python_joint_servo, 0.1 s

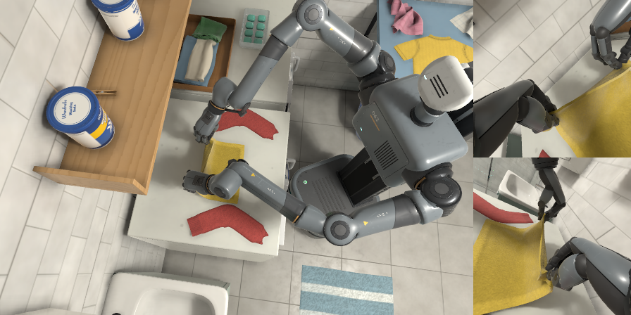R joints -61 147 41 98 124 -10 -2, 631 -278 952, 9 4 -99, 88 46 10, 0, tips 17 45 121, 24 57 124, 6 57 125, -13 51 121. L joints 76 15 -63 59 57 -51 23, 727 -119 964, 9 -6 -99, -78 61 -10, 0, tips 16 -38 124, 24 -50 125, 6 -49 125, -13 -47 121. Torso joints 637. Base. Camera 692 213 2095, -11 -31 -94, -94 34 0
right.servo_j([-1.071, 2.563, 0.707, 1.717, 2.170, -0.177, -0.031])
right.gripper.move(0.000)
right.move_thumb(0.017, 0.045, 0.121)
right.move_index(0.024, 0.057, 0.124)
right.move_middle(0.006, 0.057, 0.125)
right.move_ring(-0.013, 0.051, 0.121)
left.servo_j([1.326, 0.266, -1.097, 1.035, 0.994, -0.886, 0.403])
left.gripper.move(0.000)
left.move_thumb(0.016, -0.038, 0.124)
left.move_index(0.024, -0.050, 0.125)
left.move_middle(0.006, -0.049, 0.125)
left.move_ring(-0.013, -0.047, 0.121)
torso.move(0.637)
base.move(0.000, 0.000, 0.000)

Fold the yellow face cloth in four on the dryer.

right.servo_j([-0.986, 2.569, 0.621, 1.788, 2.135, -0.139, 0.039])
right.move_thumb(0.021, 0.067, 0.110)
right.move_index(0.023, 0.041, 0.117)
right.move_middle(0.006, 0.048, 0.120)
left.servo_j([1.286, 0.336, -1.090, 1.176, 0.954, -0.926, 0.462])
left.move_thumb(0.021, -0.072, 0.108)
left.move_index(0.022, -0.031, 0.116)
left.move_middle(0.006, -0.038, 0.119)
